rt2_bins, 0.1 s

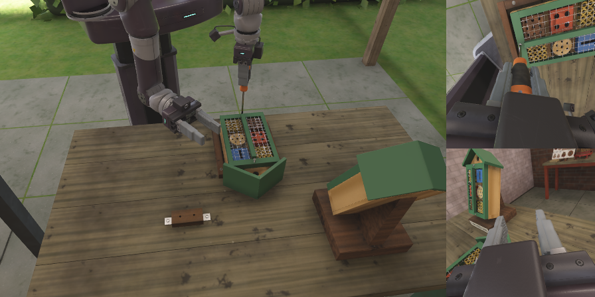R 506 -69 219, 96 26 -5, 26 -97 0, 46. L 360 137 226, -1 1 -100, 68 -73 -1, 27. Base. Camera 1026 -342 763, -60 36 -71, 52 86 0

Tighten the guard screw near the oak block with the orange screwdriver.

0 128 128 128 128 128 128 131 128 128 128 127 128 90 208 128 128 128
